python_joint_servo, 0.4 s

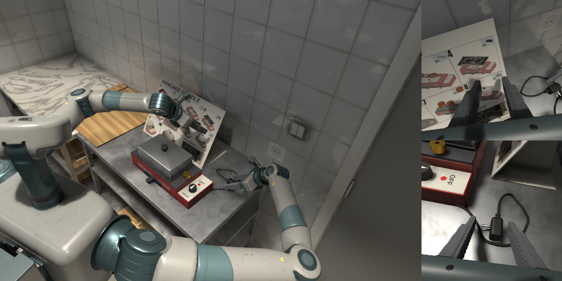R joints 58 57 -59 95 -73 63 -52, 643 -254 35, 16 69 -71, 97 -22 0, 62. L joints 89 20 -78 103 -125 75 56, 718 -58 206, 62 -34 -71, -48 -88 0, 41. Torso joints 712. Base. Camera -170 -507 981, 70 31 -65, 45 -89 5
right.servo_j([1.017, 0.995, -1.038, 1.650, -1.268, 1.104, -0.907])
right.gripper.move(0.062)
left.servo_j([1.548, 0.347, -1.361, 1.806, -2.188, 1.309, 0.979])
left.gripper.move(0.041)
torso.move(0.712)
base.move(0.000, 0.000, 0.000)

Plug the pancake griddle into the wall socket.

right.servo_j([1.008, 0.989, -1.041, 1.644, -1.272, 1.096, -0.912])
